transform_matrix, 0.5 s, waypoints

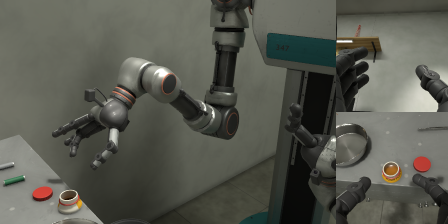R 593 -400 107, 76 -17 -63, -23 -97 -2, 61, tips 0 -40 145, 23 103 129, 0 38 146, -23 103 129. L 547 79 293, 50 -14 86, -27 -96 -1, 69, tips 0 45 145, 23 -42 147, 0 -42 147, -23 -42 147. Base. Camera 1161 134 579, -79 -44 -43, -48 88 -1
right matrix: 0.612 -0.231 0.756 0.593 -0.161 -0.973 -0.167 -0.400 0.774 -0.020 -0.633 0.107; gripper: 0.061; thumb: 0.000 -0.040 0.145; index: 0.023 0.103 0.129; middle: 0.000 0.038 0.146; ring: -0.023 0.103 0.129
left matrix: -0.826 -0.265 0.498 0.547 0.222 -0.964 -0.145 0.079 0.518 -0.009 0.855 0.293; gripper: 0.069; thumb: 0.000 0.045 0.145; index: 0.023 -0.042 0.147; middle: 0.000 -0.042 0.147; ring: -0.023 -0.042 0.147
base: 0.000 0.000 0.000

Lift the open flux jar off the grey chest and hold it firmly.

right matrix: 0.656 -0.370 0.658 0.597 -0.264 -0.929 -0.259 -0.386 0.707 -0.004 -0.707 0.086; thumb: 0.000 -0.040 0.144; middle: 0.000 0.038 0.147
left matrix: -0.986 -0.064 0.152 0.543 0.064 -0.998 -0.008 0.055 0.153 0.002 0.988 0.257; index: 0.023 -0.043 0.147; middle: 0.000 -0.043 0.147; ring: -0.023 -0.043 0.147
